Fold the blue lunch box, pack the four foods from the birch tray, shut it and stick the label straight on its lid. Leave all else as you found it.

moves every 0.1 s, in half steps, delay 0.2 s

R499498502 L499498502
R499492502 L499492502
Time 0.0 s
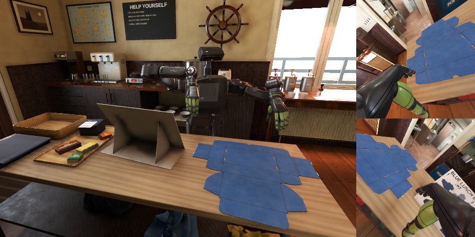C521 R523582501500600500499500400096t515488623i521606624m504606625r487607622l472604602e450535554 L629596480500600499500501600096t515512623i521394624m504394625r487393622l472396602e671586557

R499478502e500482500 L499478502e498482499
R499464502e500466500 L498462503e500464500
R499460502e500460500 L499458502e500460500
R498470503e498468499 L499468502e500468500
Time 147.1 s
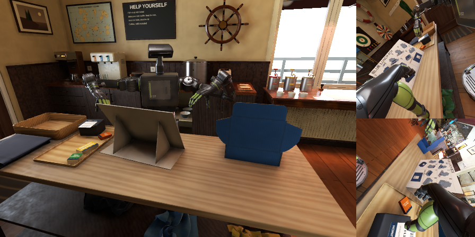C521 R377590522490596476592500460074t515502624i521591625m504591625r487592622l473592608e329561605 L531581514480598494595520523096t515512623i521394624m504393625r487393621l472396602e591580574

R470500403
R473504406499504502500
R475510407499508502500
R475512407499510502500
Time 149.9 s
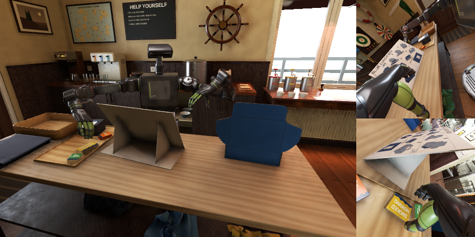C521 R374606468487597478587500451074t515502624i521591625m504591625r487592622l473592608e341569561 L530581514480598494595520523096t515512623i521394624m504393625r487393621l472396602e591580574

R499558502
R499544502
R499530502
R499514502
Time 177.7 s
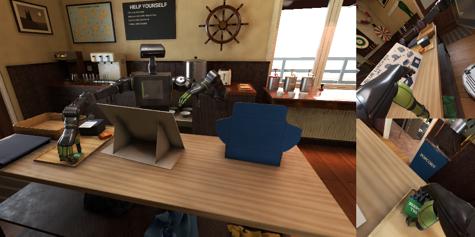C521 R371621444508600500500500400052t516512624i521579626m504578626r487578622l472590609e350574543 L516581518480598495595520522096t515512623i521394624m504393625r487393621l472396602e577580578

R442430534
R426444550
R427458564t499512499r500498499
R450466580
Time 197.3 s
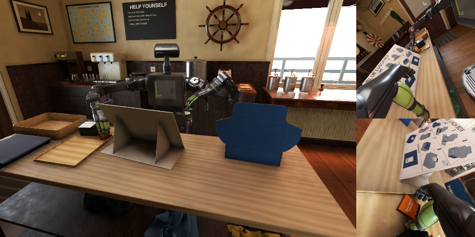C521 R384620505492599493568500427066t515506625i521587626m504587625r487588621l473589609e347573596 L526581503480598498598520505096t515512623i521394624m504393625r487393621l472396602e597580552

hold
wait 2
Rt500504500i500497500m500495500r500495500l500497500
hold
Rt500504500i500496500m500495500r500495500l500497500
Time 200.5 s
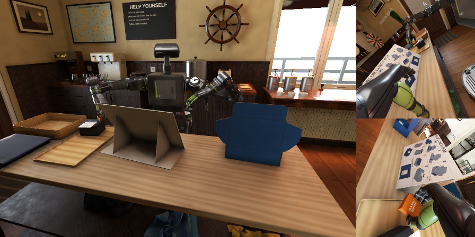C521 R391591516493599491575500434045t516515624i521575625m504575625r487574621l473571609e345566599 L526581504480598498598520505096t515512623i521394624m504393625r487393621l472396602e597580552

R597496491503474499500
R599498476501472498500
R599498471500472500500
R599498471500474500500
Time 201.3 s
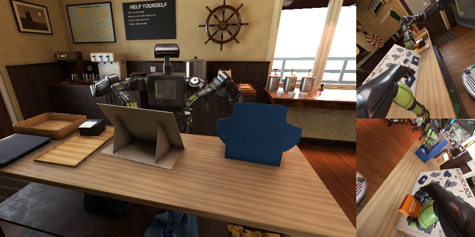C521 R433590508496599490595501469045t514515624i521575625m504575625r487575621l473571609e359566567 L527581503480598498598520505096t515512623i521394624m504393625r487393621l472396602e597580551

R557498484498484499500
hold
hold
hold
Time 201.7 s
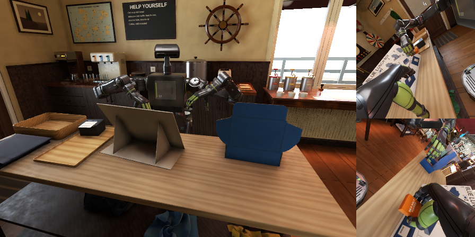C521 R447590504497599490598501481046t515515624i521575625m504575625r487575621l473571609e368566556 L527581503480598498598521505096t515512623i521394624m504393625r487393621l472396602e597580551

hold
hold
hold
B500502500
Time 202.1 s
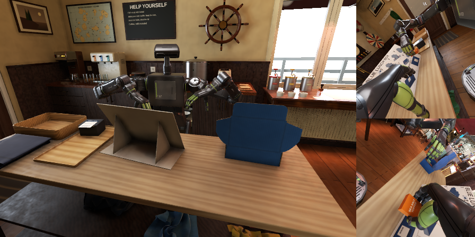C521 R446590504498599489598500481046t515515624i521575625m504575625r487575621l473571609e368567557 L527581503480598498598520505096t515512623i521394624m504393625r487393621l472396602e597580552

B499507499
B499514498
B498520498
B498526498
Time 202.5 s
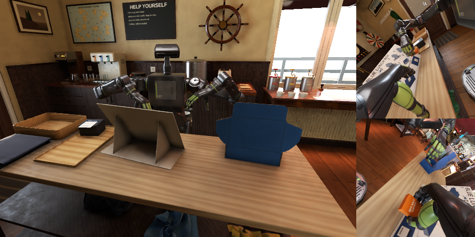C521 R448590504498599489598500480046t515515624i521575625m504575625r487575621l473571609e371567557 L528581503480598498598520505096t515512623i521394624m504393625r487393621l472396602e600580551

B497531497
B497536496
B496541496
B496546495
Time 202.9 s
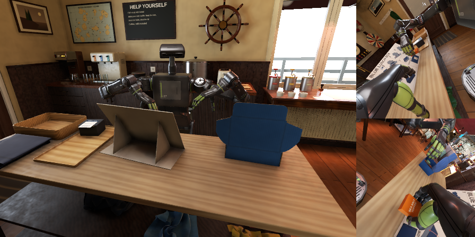C521 R458590503498599489598500480046t515515624i521575625m504575625r487575621l473571609e383567556 L539581501480598498598520504096t515512623i521394624m504393625r487393621l472396602e612580548

B495550495
B495554494
B495558494
B495561494
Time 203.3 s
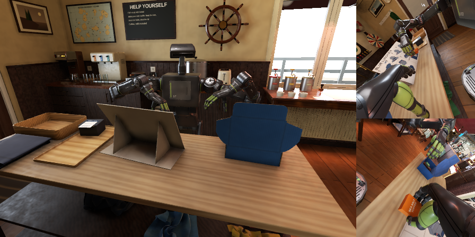C521 R480590501498599489598500478046t515515624i521575625m504575625r487575621l473571609e404567556 L561581498480598499598520502096t515512623i521394624m504393625r487393621l472396602e633580544

B494563494
B494564493
B494566493
Rt502513498m500496499 B494567493
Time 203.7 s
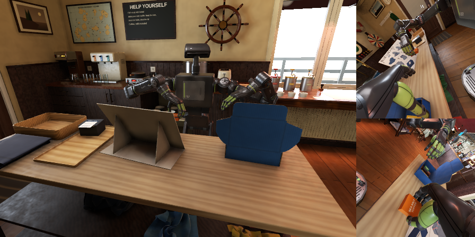C521 R505590498497599489597500476046t515515624i521575625m504575625r487575621l473571609e430567554 L586581493480598499598520501096t515512623i521394624m504393625r487393621l472396602e658580538

B494567493
B494567493
B494566493
Rt499512499r500498500 B494564493
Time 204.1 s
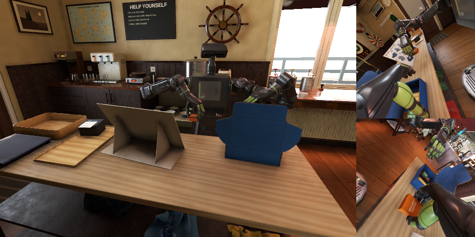C521 R529590495497599489597500474045t516515624i521575625m504575625r487574621l473571609e458567552 L609581489480598500598520499096t515512623i521394624m504393625r487393621l472396602e686580531

B494562493
B495560494
B495556495
B495553495
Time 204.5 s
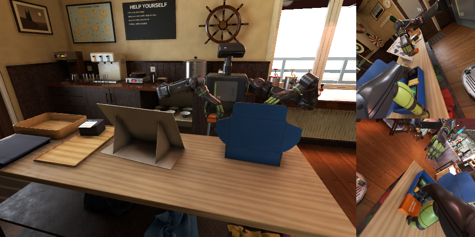C521 R554590491497599489596500472046t516515624i521575625m504575625r487574622l473571609e484567550 L635581483479598500598521497096t515512623i521394624m504393625r487393621l472396602e712580524

B495549494
B496545495
B496540496
B497535497
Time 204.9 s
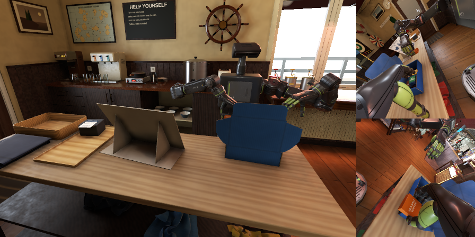C521 R577590487496599490596500470046t516515625i521575625m504575625r487574622l473571609e505567548 L657581478479598500598521495096t515512623i521394624m504393625r487393621l472396602e732580518

B498530497
B498524497
B498518498
B499512499
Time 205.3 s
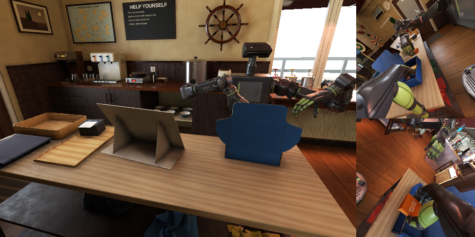C521 R589590485496599490595500470045t516515625i521575625m504575625r487574622l473571609e517567546 L669581474479598501598521494096t515512623i521394624m504393625r487393621l472396602e744580514

B499506499
hold
hold
hold
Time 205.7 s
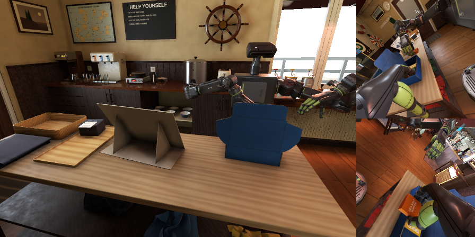C521 R592590484496599490595500469045t516515625i521575625m504575625r487574622l473571609e520567546 L672581474479598501598521494096t515512623i521394624m504393625r487393621l472396602e747580513

hold
hold
hold
hold
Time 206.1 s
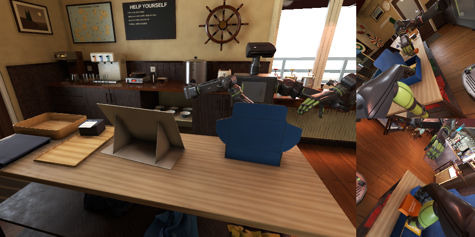C521 R592590484496599490595500469046t516515625i521575625m504575625r487574622l473571609e521567545 L672581474479598501598521494096t515512623i521394624m504393625r487393621l472396602e747580514

hold
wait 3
Rt498512498r501497499
R497498501
R488508472
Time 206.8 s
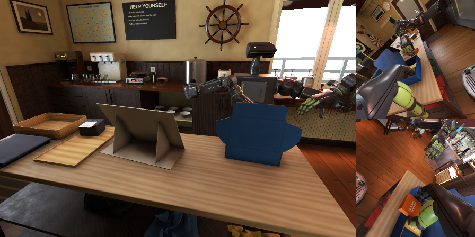C521 R592590484496599490595500469046t516515625i521575625m504575625r488574622l473571609e521567545 L672581474480598501598520494096t515512623i521394624m504393625r487393621l472396602e747580514

R477520436
R471528414
R470530411
R474536421t500513498r500498500
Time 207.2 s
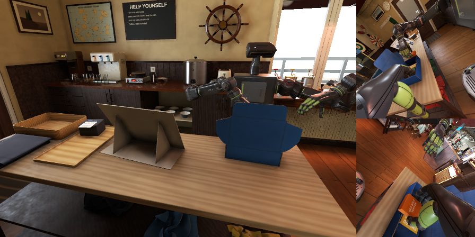C521 R587595470497599490595500469046t515514624i521575625m504575625r488574621l473571609e525569541 L672581474480598501598520494096t515512623i521394624m504393625r487393621l472396602e747580513

R478542434
R484562459e522518482
R494582487
R497576501
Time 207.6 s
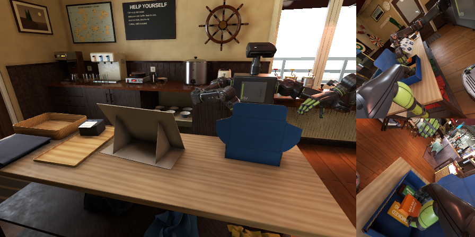C521 R583604458497599490595500469045t515515624i521575625m504575625r488574622l473571609e532572534 L672581474480598501598520494096t515512623i521394624m504393625r487393621l472396602e747580513

R498554503
R499526502
R501508503
hold
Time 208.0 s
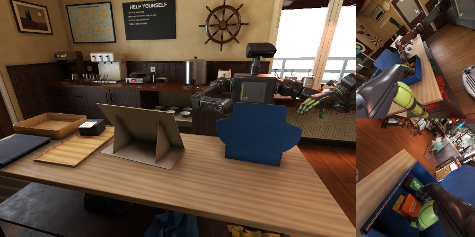C521 R583617457497599490595500469045t515515624i521575625m504575625r488574622l473571609e532578536 L672581474480598501598520494096t515512623i521394624m504393625r487393621l472396602e747581513

hold
Rt501513499
Rt501508500i500496500m500498500r500498499
Rt500502500i500499500m500499500r500499500
Rt500499500i500502500m500502500r500502500l500502500
Rt500497500i500504500m500504500r500504500l500504500
Rt500495500i500507500m500507500r500508500l500508500
Rm500506500r500507500l500512500
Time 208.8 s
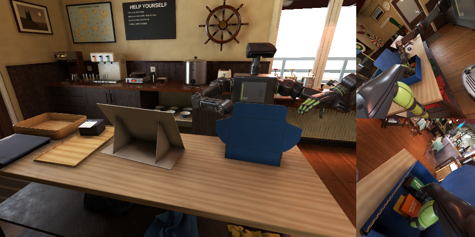C521 R583617458497599490595500469049t515512624i521577626m504576625r488576622l473572609e532578536 L672581474480598501598520494096t515512623i521394624m504393625r487393621l472396602e747581513

Rt500499500
Rt500502500i500501500
hold
hold
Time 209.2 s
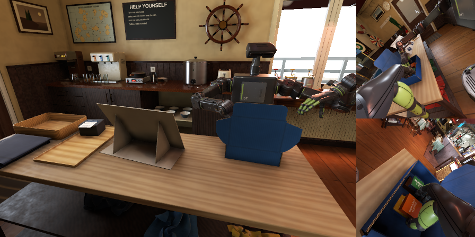C521 R583617458497599490595500469058t515510624i521582626m504582625r488582621l472584609e532578536 L672581474480598501598520494096t515512623i521394624m504393625r487393621l472396602e747581513

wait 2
R498468503 Lt500484502i500517502m500513500r500513500l500508505
R498436503
R496412502 Lt500486501i500514501m500511500r500512500
R494412506499504497500 Lt500491500i500510500m500512500r500512500l501506503
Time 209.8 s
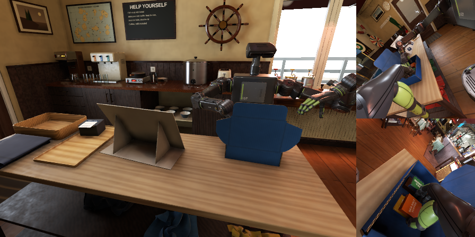C521 R583611458497599490595500469056t515511624i521582626m504582625r488583621l473584609e532575535 L672581474480598501598520494081t515501625i521407626m504403626r487403621l472402605e747581513

R481438512496516491500 Lt500491500i500509500m500512500r500513500l501509503
R468472521492526486500e452498544 Lt500491500i500503500m500512500l501512502
R460488526491532483500e443510560 Lt500499500i500504500m499505500l500508501
R461488528491532483500 L495498501500498500500t500499500m499503500l500505500
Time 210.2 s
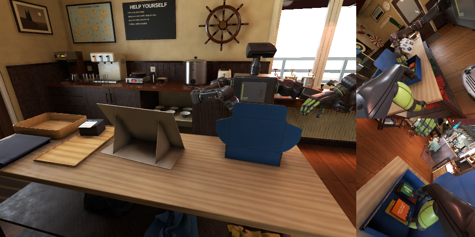C521 R580598460501599487591494459056t515511624i521582626m504582625r488583621l473584609e526571540 L672581474479598501598521494058t515490625i521418626m505416626r487417621l473412609e747580513

R464490528489532482500 L491502492501486507500t500499500
R465488526489532482500 L485504482501474514500t500499500
R465488526491530483500 L481506477500468516500t500498500
R462488527491530483500 L479506476500466516500t500497499i500503499m500502499
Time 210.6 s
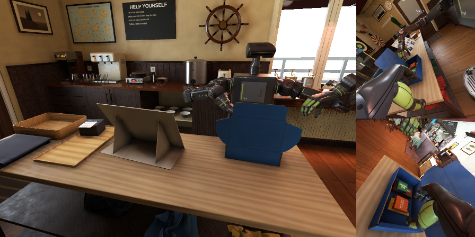C521 R572596465509597478577479439056t515511624i521582626m504582625r488583621l473584609e516574553 L670582472474597499597526504054t515488625i521420626m504419626r487419621l473417609e749581516

R462490527491532483500 L479506476500466516500t500498500i500500499m500501500
R465490526489532482500 L478506478500466516500t500494499i500503499m500502499
R465490526489532482500 L480506479502466517500t500501500i500498500m500499500
R465490526491532483500 L481506477502466517500
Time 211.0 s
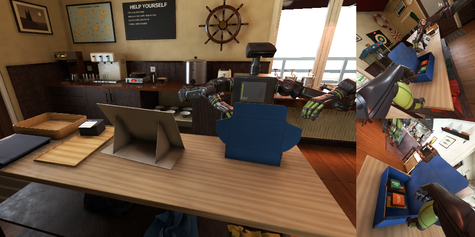C521 R565594469514594469560467427056t515511624i521582626m504582625r488583621l473584609e509576567 L665583467465593493590535525051t515486625i521421625m504420625r487419621l473417609e752581521

R465488526491530483500 L479508476500466516500
R466488527492530482500 L479508476500466516500t500501500
R466490527492532482500 L479508476500466516500
R466490527491532483500 L478508478500466516500
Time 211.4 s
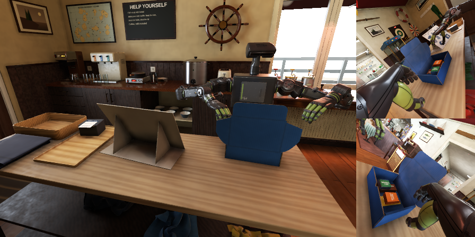C521 R557591474517589459536455418056t515511624i521582626m504582625r488583621l473584609e505576581 L661585461457589484576546547052t515487624i521420625m504419625r487419621l473417609e755580524

R466490524489532482500 L477508480500466516500
R466490524489532482500 L477508480502466517500
R467490525491532483500 L478508478502468517500
R468488523491532483500 L479508476500466516500
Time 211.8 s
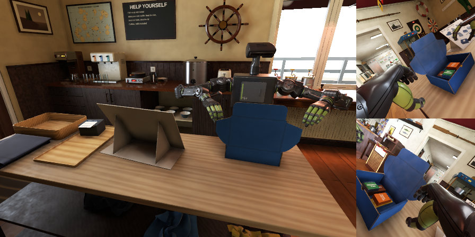C521 R549589479517583447506445417056t515511624i521582626m504582625r488583621l473584609e504576592 L655587455451582472553554566052t515487624i521420625m504419625r487419621l473417609e753584523

R472490509491532483500 L479508476500466516500
R476490493491532483500 L478504474500466516500
R482490476491532483500e504524472 L480498466500466516500
R484490463489532482500 L483492458500464516500
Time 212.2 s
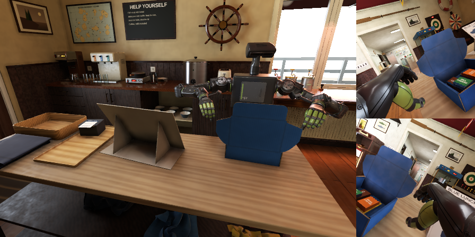C521 R542587481513577437479440423056t515511624i521582626m504582625r488583621l473584609e504578597 L650588449449576460528559576052t515487624i521420625m504419625r487419621l473417609e743599519

R487490458489532482500 L486488453500466516500
R487492458491532483500 L486486453500466516500
R486490460491532483500 L486484453500466516500
R488490461491532483500 L486486453500466516500
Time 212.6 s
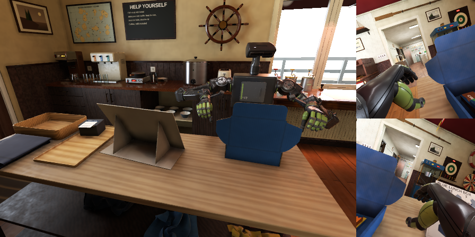C521 R538585472507571429454440435056t515511624i521582626m504582625r488583621l473584609e507586585 L647586439452570448500560580052t515487624i521420625m504419625r487419621l473417609e727611512

R489488459490532485500 L486486453500466516500
R490488462490530485500 L485486457499468513500
R494492478493518492500 L492490474500480509500
hold
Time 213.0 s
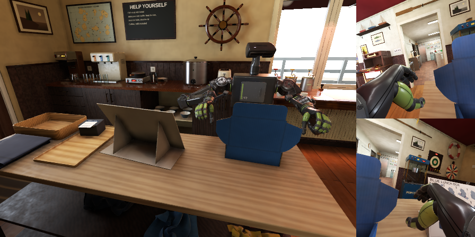C521 R536583464499566425435442450056t515511624i521582626m504582625r488583621l473584609e513594572 L644584429457566438476558578052t515487624i521420625m504419625r487419621l473417609e709616506

L502496504
R502496504500500500500
hold
hold
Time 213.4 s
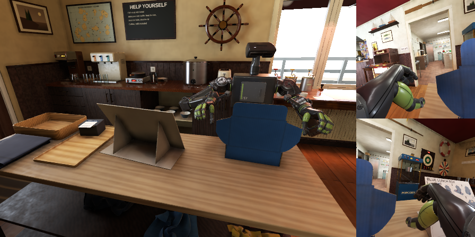C521 R535583462497564424431443455056t515511624i521582626m504582625r488583621l473584609e514595570 L643583427459564436469557576052t515487624i521420625m504419625r487419621l473417609e707616506

hold
hold
L502496504
hold
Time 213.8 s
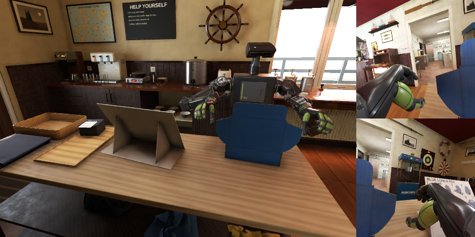C521 R535583462497565424431443455056t515511624i521582626m504582625r488583621l473584609e514595570 L643583427459564436470557576052t515487624i521420625m504419625r487419621l473417609e707616506

hold
hold
R494502474500502500500e507498479 L488502468500502500500
R488506445500504500500e517500459 L475504435500504500500
R486508432500504500500e523502451 L469506420500504500500
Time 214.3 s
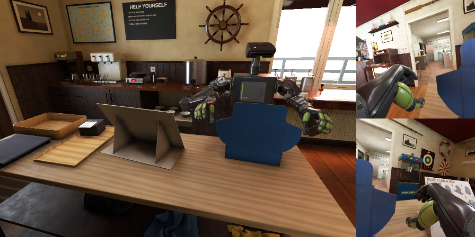C521 R535583462496565424431443455056t515511624i521582626m504582625r488583621l473584609e514594568 L643583426459564436470557576052t515487624i521420625m504419625r487419621l473417609e706616505

R490506437499504502500 L471504426
R503500446 L465500448497502501500
R518498457 L460496473
R525494477 L465496496
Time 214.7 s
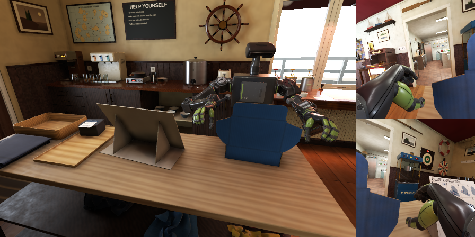C521 R532585447494565424430443457056t515511624i521582626m504582625r488583621l473584609e519595558 L636585410457565437472556578052t515487624i521420625m504419625r487419621l473417609e698612499

R530496496 L475496516
R529498510 L485498526
R530498517t503498500 L489500531t502502500
R532500525499500497500t507495500 L491502536t505504500e505508507
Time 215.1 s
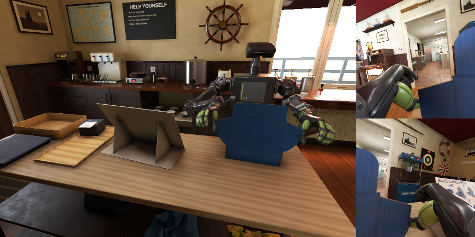C521 R536585443493565424430443457053t511515624i521582626m504582625r488583621l473584609e522596554 L630584409457564437472557577050t512484624i521420625m504419625r487419621l473417609e694612499

R535502531t510493501 L491502543t508506500
R540502530t512491501e502506501 L487502548t509508501
R543502525t513489501 L480504546t510508501
R545504519t511490500 L477504540t508507500
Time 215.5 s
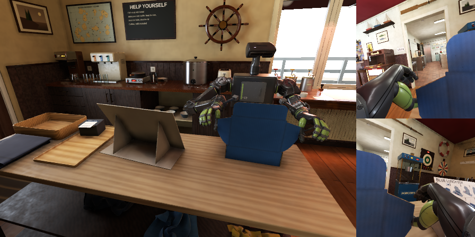C521 R542585449494564424430443457052t511516624i521582626m504582625r488583621l473584609e522597556 L629584418456564437473557577050t513484624i521420625m504419625r487419621l473417609e696614501

R546504512 L475504536t505504500
R545502505 L471502532
R542500499501500498500t502498500 L467500525502500501500
R526502494506492490500t500499500 L477502512511508504500t500501500
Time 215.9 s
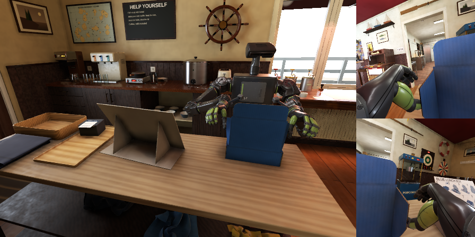C521 R551585452494565424429443457060t520508624i521582626m504582625r488583621l473584609e525600553 L624585426457564437472557577055t519489624i521420625m504419625r487419621l473417609e692617503

R508506493509484480500t499500501 L489504499520516509500t499500500
R499506493511480476500t499500501 L497506494524520511500
R499506493514480476500t499499501e485486510 L497508494525520512500
R499506493514480476500t499499500 L495506493525518512500t501502501
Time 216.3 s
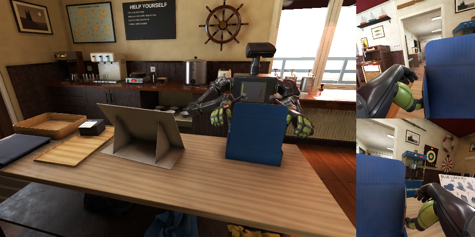C521 R555587450506568427428452449058t518510625i521582626m504582625r488583621l473584609e525599553 L620586427449568447476548585053t516488624i521420625m504419625r487419621l473417609e691616502

R499506493511482476500 L494506494525518512500t501502501
R499508493511482476500t500499499 L494508494525520512500
R500508491512480475500 L494508494524520511500
R503508490512480475500 L491508495524520511500
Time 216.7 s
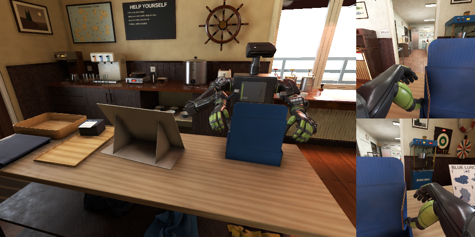C521 R556589449529572436430471435057t515511625i521582626m504582625r488583621l473584609e522597555 L618588426437571469486529595052t515486625i521420625m504419625r487419621l473417609e692612499

R505508491511480476500 L489510499525520512500
R507510492511482476500 L489510499525518512500
R508512491512482475500 L488510498524518511500t502503500
R511512488514480476500 L485510498524518511500
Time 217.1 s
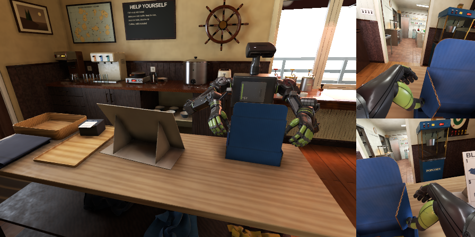C521 R557591447554569451438492422056t515511624i521582626m504582625r488583621l473584609e522595555 L616591425427568496502507600052t514486625i521420625m504419625r487419621l473417609e691609497

R512512486513480477500t501499501 L480512498525518512500
R516512484511482476500 L477512496525520512500
R516512484511484476500 L477510496522518510500t503500500
R510506490508490486500 L486506501513510505500
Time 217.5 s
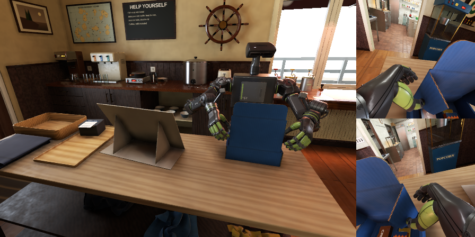C521 R560594444570562465450508414058t515510624i521582626m504582625r488583621l473584609e524595551 L612593425423562517515491599054t514489625i521420625m504419625r487419621l473417609e687605494

Rt502501500 L494502503
Lt502498499
Rt502502500
Lt502498500
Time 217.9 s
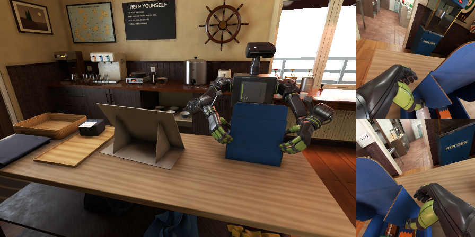C521 R562595443577557472456516412057t515510625i521582626m504582625r488583621l473584609e526594549 L610595425423557528523484596054t515489624i521420625m504419625r487419621l473417609e685603493

R504500500498500499500t500510500i500490500m500489500r500489500l500490500 L499498502500500500500t501500500i500510500m500510500r500511500l500511500
R510500499499498497500t500511500i500488500m500488500r500488500l500489500 L494498503502502501500t500500501i500512500m500512500r500512500l500512500
R513498498502496497500t500511500i500488500m500488500r500488500l500490500 L490498506503502502500i500512500m500512500r500512500l500512500
R514498496503496495500t500499500i500487500m500488500r500488500l500490500 L487498506505502503500i500512500m500512500r500512500l500512500
